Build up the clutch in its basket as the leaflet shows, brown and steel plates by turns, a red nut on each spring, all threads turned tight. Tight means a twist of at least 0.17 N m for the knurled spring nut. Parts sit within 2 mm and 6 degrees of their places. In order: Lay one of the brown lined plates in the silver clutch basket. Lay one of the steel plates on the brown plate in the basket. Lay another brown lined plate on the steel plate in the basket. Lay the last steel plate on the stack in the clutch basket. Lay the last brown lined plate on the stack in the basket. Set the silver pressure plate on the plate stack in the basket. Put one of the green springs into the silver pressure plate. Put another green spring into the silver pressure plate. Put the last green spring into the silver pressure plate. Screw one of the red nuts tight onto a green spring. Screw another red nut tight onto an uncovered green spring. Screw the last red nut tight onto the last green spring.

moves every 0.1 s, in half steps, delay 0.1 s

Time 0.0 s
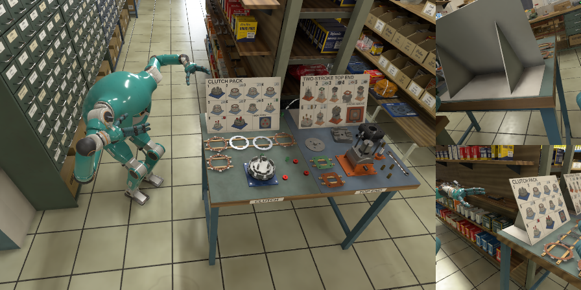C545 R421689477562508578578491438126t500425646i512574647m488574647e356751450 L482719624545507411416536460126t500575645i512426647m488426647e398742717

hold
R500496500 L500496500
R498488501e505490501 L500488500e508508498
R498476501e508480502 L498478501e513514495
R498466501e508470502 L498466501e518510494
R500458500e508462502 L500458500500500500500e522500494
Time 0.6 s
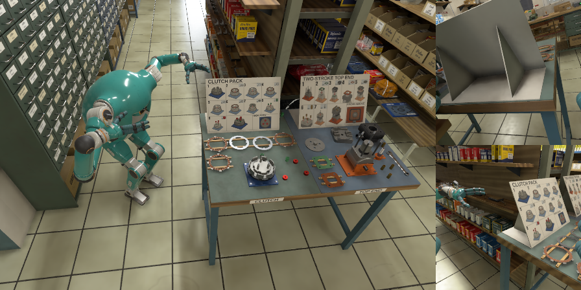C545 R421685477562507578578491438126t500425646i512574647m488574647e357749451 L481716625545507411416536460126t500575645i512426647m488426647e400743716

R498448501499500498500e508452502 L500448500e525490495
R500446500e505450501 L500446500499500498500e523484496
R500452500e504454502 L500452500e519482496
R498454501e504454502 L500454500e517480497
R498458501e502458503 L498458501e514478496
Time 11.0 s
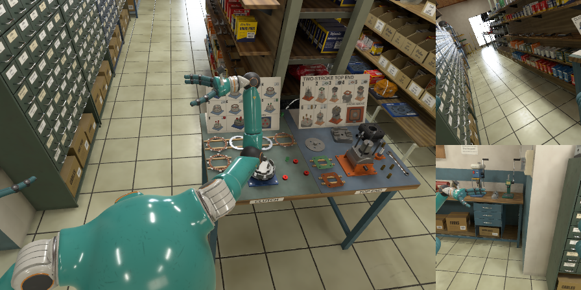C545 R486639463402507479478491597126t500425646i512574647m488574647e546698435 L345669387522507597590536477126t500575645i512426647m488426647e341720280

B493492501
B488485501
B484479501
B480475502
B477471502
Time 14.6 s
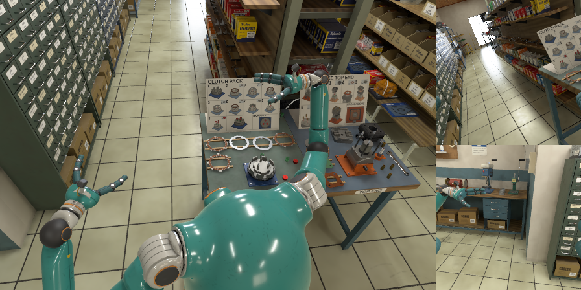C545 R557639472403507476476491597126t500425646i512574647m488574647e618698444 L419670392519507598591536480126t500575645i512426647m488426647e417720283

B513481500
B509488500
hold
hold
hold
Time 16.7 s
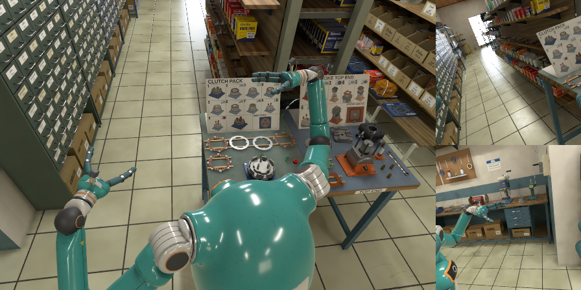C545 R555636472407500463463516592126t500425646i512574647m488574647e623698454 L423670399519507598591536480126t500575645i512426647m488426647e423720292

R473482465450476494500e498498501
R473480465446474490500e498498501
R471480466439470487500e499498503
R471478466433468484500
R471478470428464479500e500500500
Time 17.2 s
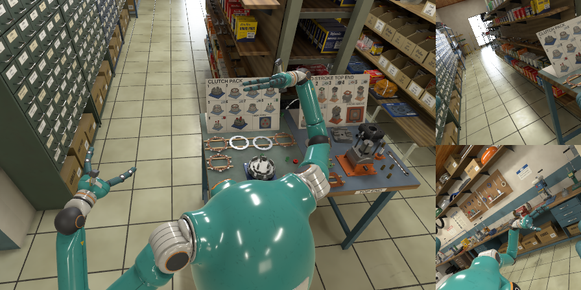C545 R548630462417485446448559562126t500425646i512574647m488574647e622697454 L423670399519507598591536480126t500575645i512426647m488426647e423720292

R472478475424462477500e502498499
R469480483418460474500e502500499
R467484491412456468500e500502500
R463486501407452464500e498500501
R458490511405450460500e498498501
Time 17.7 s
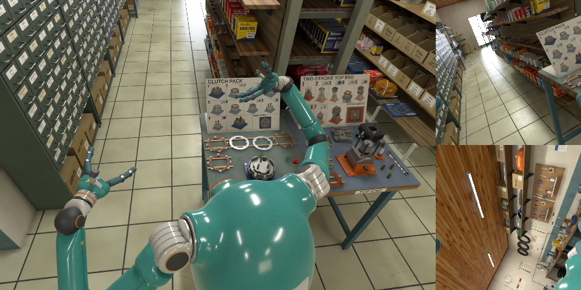C545 R540624456432458439459590485126t500425646i512574647m488574647e622697454 L423670399519507598591536480126t500575645i512426647m488426647e423720292

R451498519403450457500e500496500
R442506531399450454500e501492502
R431516540396452452500e499490503
R419530547396456449500e499486505
R409544551397462446500
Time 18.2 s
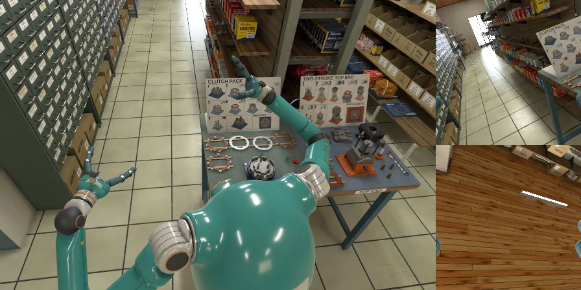C545 R525624464434436460516540410126t500425646i512574647m488574647e621695455 L423670399519507598591536480126t500575645i512426647m488426647e423720292

R403560556395470443500
R404572558400480443500
R411582558404492442500
R425588558410502444500
R443588554416510447500
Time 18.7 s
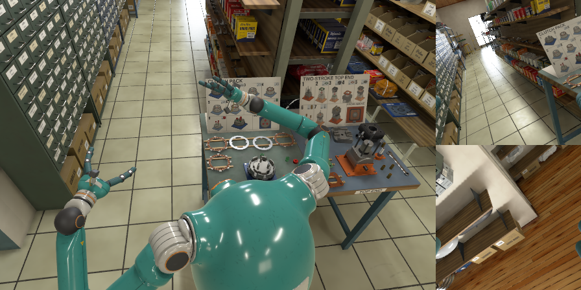C545 R499641480411455497533440427126t500425646i512574647m488574647e619686458 L423670399519507598591536480126t500575645i512426647m488426647e423720292

R462584550422518453500e493442508
R478578543427524462500e494446506
R492572535432528470500e493446504
R504560528436530477500e494446501
R508558518437530483500e493452500
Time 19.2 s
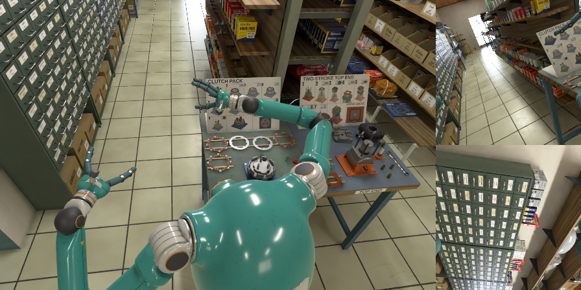C545 R490664493404502529494401488126t500425646i512574647m488574647e618672460 L423670399519507598591536480126t500575645i512426647m488426647e423720292

R514554513441532490500e495454499
R518548508445532493500e494458497
R522546506449532495500e494464497
R523538503455534498500e494462497
R527540503459536501500e494466497
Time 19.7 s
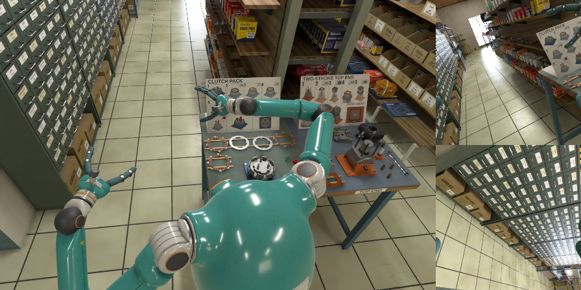C545 R494679497417531546491410543126t500425646i512574647m488574647e616661459 L423669399519507598591536480126t500575645i512426647m488426647e423720292

R529532502463536503500e495470496
R531526501465534504500e497470495
R532528503468534505500e497472495
R532524503472534507500e497474495
R533516504476534507500e497476495
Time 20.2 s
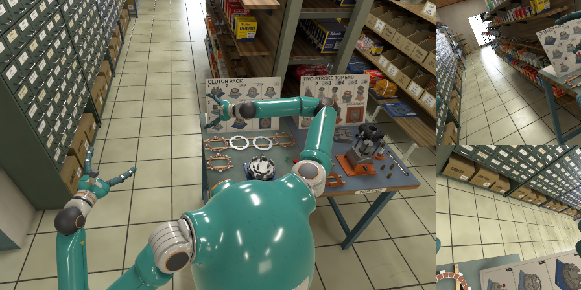C545 R502689498432547557512431571126t500425646i512574647m488574647e615653458 L423670399519507598591536480126t500575645i512426647m488426647e423720292

R534518503478532506500e497480495
R532514503481532507500e497480495
R529510502483530507500e497482495
R526512501488526507500e500484496
R527510503490522506500e501486495
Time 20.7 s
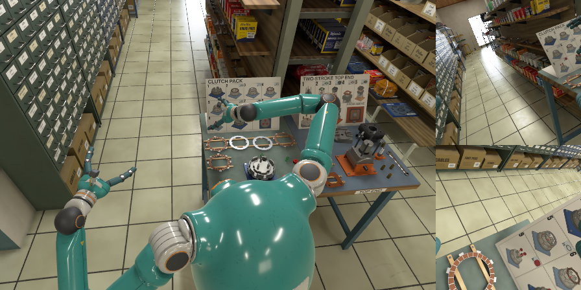C545 R511693499447554565539447575126t500425646i512574647m488574647e615647457 L423670399519507598591536480126t500575645i512426647m488426647e423720292

R524506502491520505500e500488496
R520504502493518504500e498488497
R514504501494514506500e498490497
R512504500496512505500
R510502501497508502500
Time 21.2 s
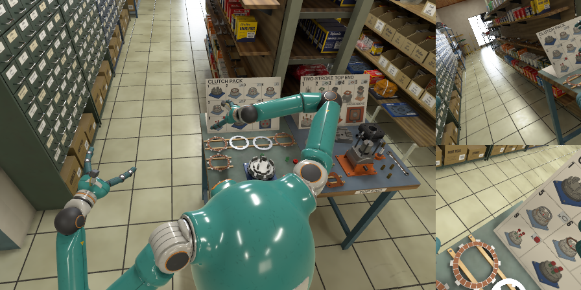C545 R517695499456557570555456571126t500425646i512574647m488574647e615644456 L423670399519507598591536480126t500575645i512426647m488426647e423720292

R505500501498504501500
R503500501500502500500
hold
hold
R493522508486500492500
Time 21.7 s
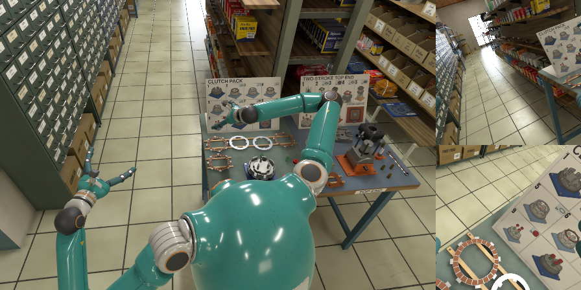C545 R519695499459557571558457569126t500425646i512574647m488574647e615644455 L423670399519507598591536480126t500575645i512426647m488426647e423720292

R487546517471500482500
R481560523464500477500e446494518
R482566524460500475500
R482568524458500476500
R482568524458500476500
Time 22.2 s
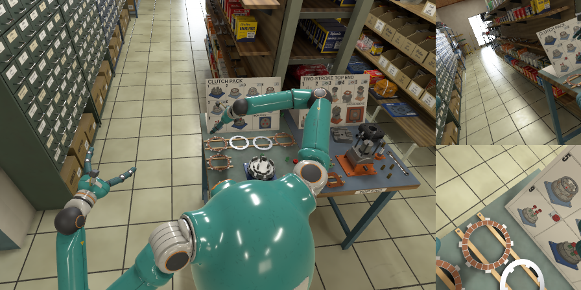C545 R516708503469579553552467579126t500425646i512574647m488574647e605644459 L423670399519507598591536480126t500575645i512426647m488426647e423720292

R480568525457502474500
R479568524457500474500
R480566521461500476500
R483560522465500479500
R484552521471500482500
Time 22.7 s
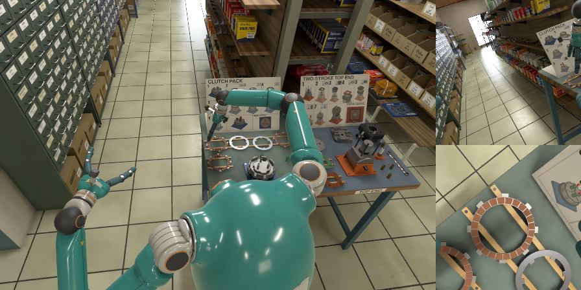C545 R511726509490598518547489587126t500425646i512574647m488574647e581655465 L423670399519507598591536480126t500575645i512426647m488426647e423720292

R487546517478500485500
R493530511488500491500
R497512506
R501502502
hold
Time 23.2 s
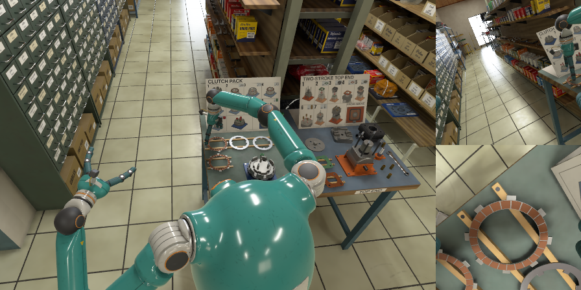C545 R508736512500600500546500589126t500425646i512574647m488574647e563667463 L423670399519507598591536480126t500575645i512426647m488426647e423720292

R501500502500502500500
R508514498
R520534491499502503500
R526550489499504503500e537510508
R521552492499504503500e526514506
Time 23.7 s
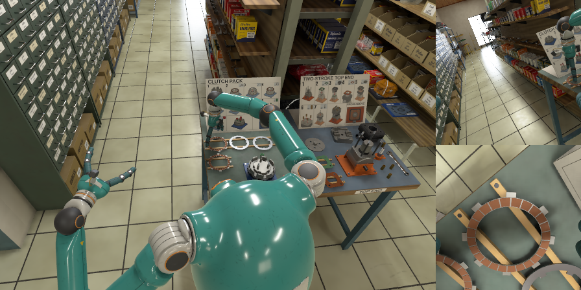C545 R510740511500600500547500588126t500425646i512574647m488574647e566668464 L422670399519507598591536480126t500575645i512426647m488426647e423720292

R510546494499502503500e513518502
R503534498
R500518500
R500510500
hold
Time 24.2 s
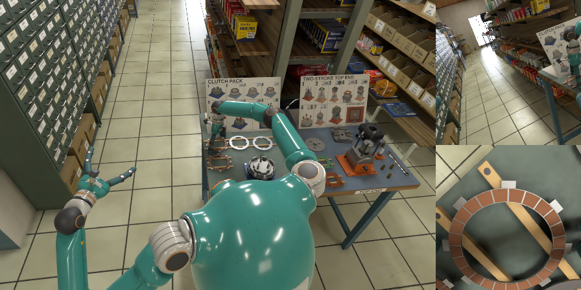C545 R513750510498600500549501587126t500425646i512574647m488574647e570672465 L423670399519507598591536480126t500575645i512426647m488426647e423720292

Rt500501500i500499500m500499500
Rt500509500i500491500m500491500
Rt500512500i500488500m500488500
Rt500512500i500488500m500487500
Rt500508500i500489500
Rt500502502i500497502m500495502
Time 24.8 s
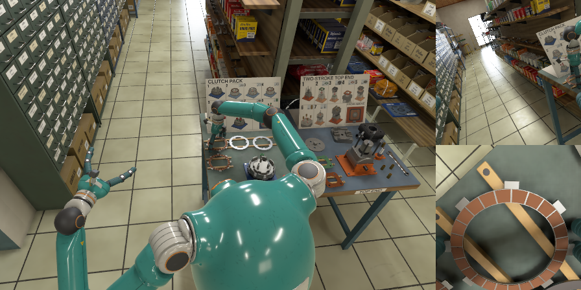C545 R513750510498600500549501587117t500433645i512566646m488567646e570672465 L423670399519507598591536480126t500575645i512426647m488426647e423720292

Rt500508504i500494503m500490504
Rt500513504i500492503m500487504
hold
Rt500514502i500489502m500485503
hold
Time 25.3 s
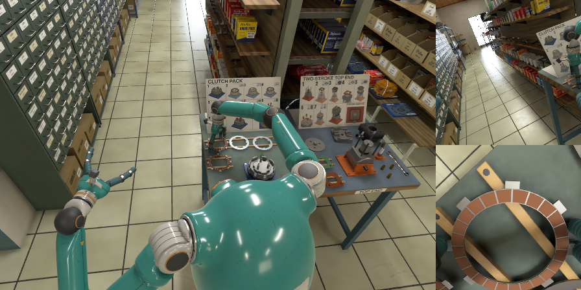C545 R513750510498600500549501587115t500434646i512564647m488567646e570671465 L423670399519507598591536480126t500575645i512426647m488426647e423720292

Rm500484503
Ri500491502m500483503
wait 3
R501488497
R501462497
R502426499t500513502i500496500m500482503
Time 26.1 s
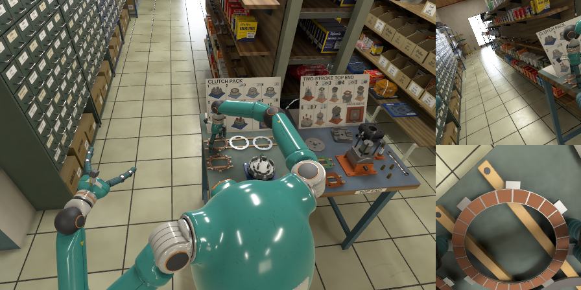C545 R513748510498600500549501587112t500434646i512560648m488567646e570671465 L423670399519507598591536480126t500575645i512426647m488426647e423720292

R506402494498502501500
R523404480e541436499
R543422459500502500500e570434497
R564448442500504500500e592444495
R574476432e601460490
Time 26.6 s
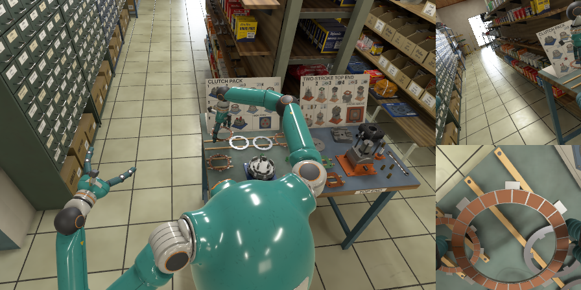C545 R519726504497600501550501586112t500434646i512560647m488567646e580657465 L423670399519507598591536480126t500575645i512426647m488426647e423720292

R581496425497502499500e600474486
R581498425497502499500e598478478
R580500423e592482472
R580500423499504498500e589484467
R581500425e589488462
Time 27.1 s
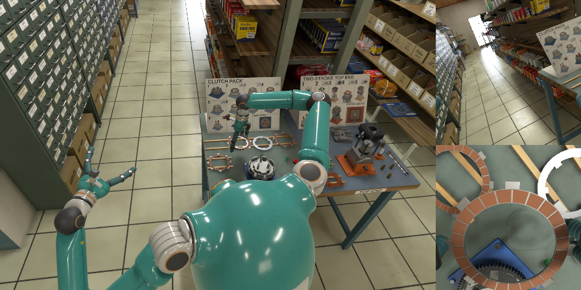C545 R541724483498600500552501585112t500434646i512560647m488567646e607648460 L423669399519507598591536480126t500575645i512426647m488426647e423720292

R581502425497502499500e586492457
R580500426497502499500
R574498429
R563502438497502499500
R547500457
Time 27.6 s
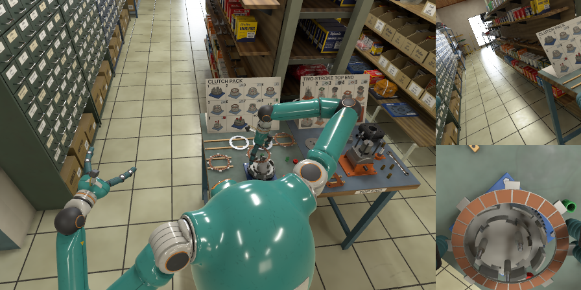C545 R562724464498600500554501584112t500434646i512560647m488567646e631646447 L423670399519507598591536480126t500575645i512426647m488426647e423720292

R525500476
R508500491
hold
hold
R500504500
R496522500499502498500
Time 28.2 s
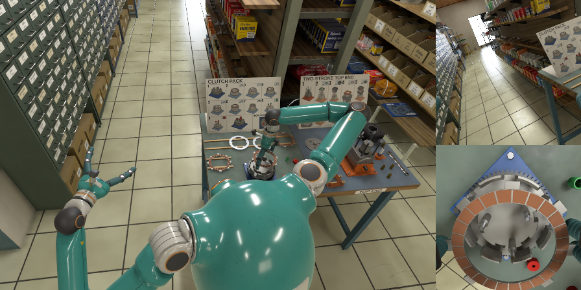C545 R566724459498600499554502584112t500434646i512560647m488567646e637646442 L423670399519507598591536480126t500575645i512426647m488426647e423720292

R491542501496502498500t500511502i500498501m500487503
R492542502t500503501i500499500m500496501
R498532501t500499500i500501500m500501500
R500518500t500498500i500502500m500502500
Rt500497500i500503500m500503500
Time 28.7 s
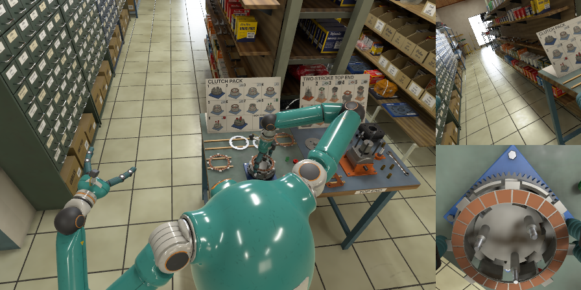C545 R565732459499600498555502583115t500433646i512560647m488568646e634649446 L423670399519507598591536480126t500575645i512426647m488426647e423720292

R500500500t500496500i500504500m500504500
Rt500494500i500511500m500504501
Rt500496500m500502501
hold
hold
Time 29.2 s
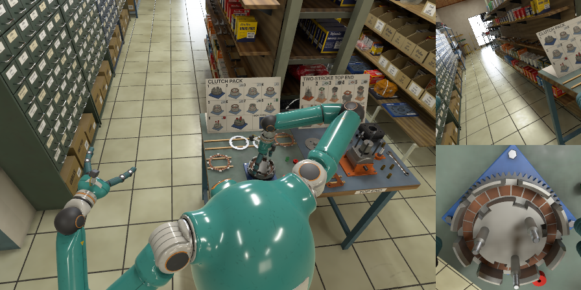C545 R565733459499600498555502583126t500426646i512572647m488574646e634649446 L423670399519507598591536480126t500575645i512426647m488426647e423720292

R501470506500496500500m500499500
R502442520500490500500t500504500i500497500m500496500
R505446553502480499500i500496500m500495500
R510466585502472499500t500504500m500496500e490492506
R512484604500466500500t500501500i500501500m500499500e479494515
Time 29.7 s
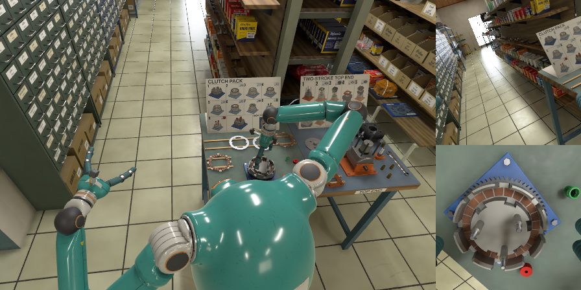C545 R566724464499600499548502587124t500429646i512570647m488570647e635647444 L423670399519507598591536480126t500575645i512426647m488426647e423720292

R512496609500466500500t500505502i500497501m500497501
R511502607502466499500t500501500i500499500m500499500
R513506606502464499500t500505501i500495501m500495501
R512508609502464499500t500510502i500492502m500491502
R512516604502466499500t500499499i500502499m500501499
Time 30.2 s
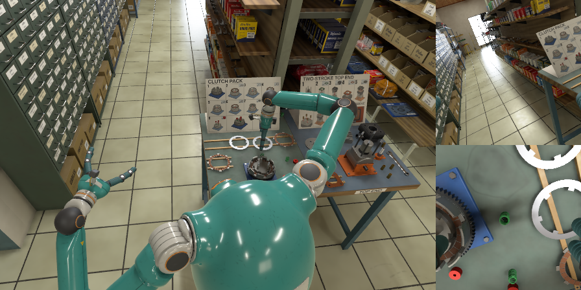C545 R569722493500600499519501598117t500433647i512568648m488566647e628649450 L423670399519507598591536480126t500575645i512426647m488426647e423720292

R510542585503466501500t500495498i500503498m500504498
R506564561503466501500i500504498m500506498
R503566533503474501500e478528518
R502554511503484501500
R500530500503492501500
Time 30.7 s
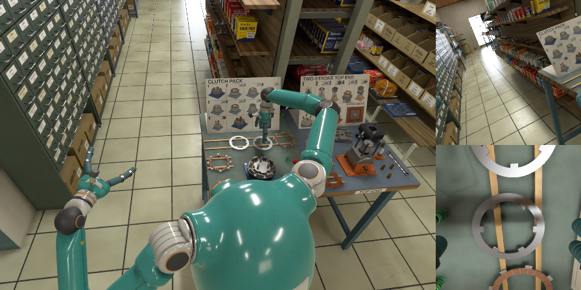C545 R571734513500600499489501599119t500431646i512568647m488567647e618657458 L423670399519507598591536480126t500575645i512426647m488426647e423720292

hold
hold
hold
R514520501t500496500i500503500m500504500
R526540501498500501500
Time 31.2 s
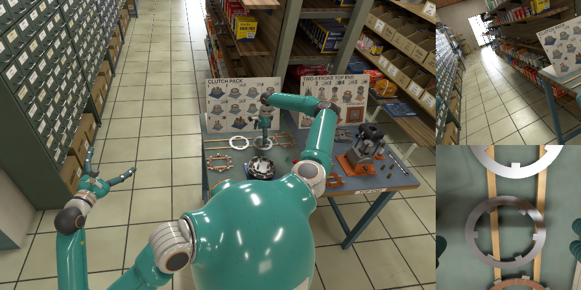C545 R572738513499600501486499599120t500431645i512568647m488568646e618658458 L423670399519507598591536480126t500575645i512426647m488426647e423720292

R526550501i500503500
R514548501
R505538501
R501526502
R500512500
